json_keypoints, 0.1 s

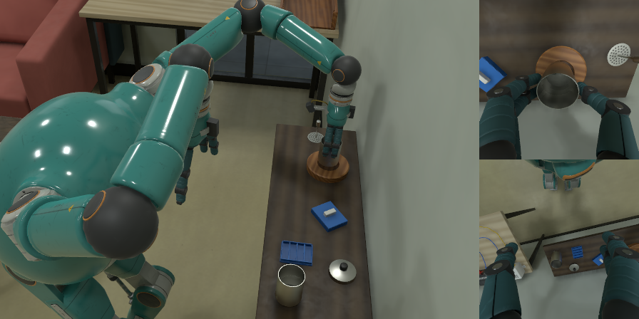R 303 -31 296, 0 0 -100, 0 100 0, 126, tips 0 -75 146, 12 74 147, -12 74 147. L 526 388 95, 0 -1 -100, -10 100 -1, 51, tips 0 34 145, 12 -34 147, -12 -34 147. Base. Camera 582 -670 950, -21 71 -67, 95 31 3
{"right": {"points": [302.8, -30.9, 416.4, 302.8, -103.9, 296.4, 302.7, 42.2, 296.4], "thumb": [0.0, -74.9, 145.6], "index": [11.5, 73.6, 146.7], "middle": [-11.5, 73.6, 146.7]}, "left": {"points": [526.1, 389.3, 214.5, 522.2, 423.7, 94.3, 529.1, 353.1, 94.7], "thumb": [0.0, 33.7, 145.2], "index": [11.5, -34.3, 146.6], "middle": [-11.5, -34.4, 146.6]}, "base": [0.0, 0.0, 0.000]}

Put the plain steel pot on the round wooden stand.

{"right": {"points": [302.6, -30.9, 416.5, 302.7, -103.9, 296.4, 302.5, 42.2, 296.5]}, "left": {"points": [528.4, 395.4, 208.9, 525.5, 423.2, 88.9, 531.0, 367.0, 89.0], "thumb": [0.0, 14.3, 140.1], "index": [11.5, -17.6, 143.5], "middle": [-11.5, -17.7, 143.5]}, "base": [-0.1, 0.3, 0.000]}
